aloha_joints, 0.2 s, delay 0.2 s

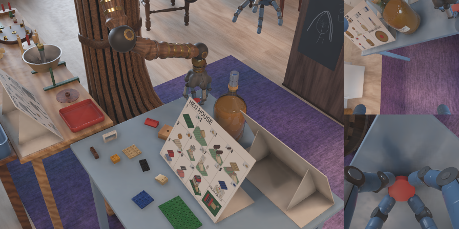R joints 37 44 -117 87 41 -69 100, 494 -45 28, 0 0 -100, 88 -48 0, 36, tips 0 -27 178, 27 0 178, 0 28 178, -28 0 178. L joints 43 13 -20 107 61 -108 15, 625 255 382, 27 -74 -61, -96 -26 -11, 195, tips 0 110 179, 110 0 179, 0 -110 179, -110 0 179. Torso joints 558. Base. Camera 1307 -1379 1257, -45 61 -65, 81 59 0
[0.753, 0.223, -0.351, 1.870, 1.070, -1.881, 0.267, 1.00, 0.000, 0.110, 0.179, 0.110, 0.000, 0.179, 0.000, -0.110, 0.179, -0.110, 0.000, 0.179, 0.647, 0.771, -2.039, 1.519, 0.720, -1.212, 1.743, 0.18, 0.000, -0.027, 0.178, 0.027, 0.000, 0.178, 0.000, 0.028, 0.178, -0.028, 0.000, 0.178, 0.558, 0.000, 0.000, 0.000]

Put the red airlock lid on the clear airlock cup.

[0.753, 0.223, -0.351, 1.870, 1.070, -1.881, 0.268, 1.00, 0.000, 0.110, 0.179, 0.110, 0.000, 0.179, 0.000, -0.110, 0.179, -0.110, 0.000, 0.179, 0.693, 0.862, -2.007, 1.714, 0.779, -1.347, 1.785, 0.11, 0.000, -0.009, 0.169, 0.001, 0.000, 0.162, 0.000, 0.001, 0.162, -0.001, 0.000, 0.162, 0.557, 0.000, 0.000, 0.000]
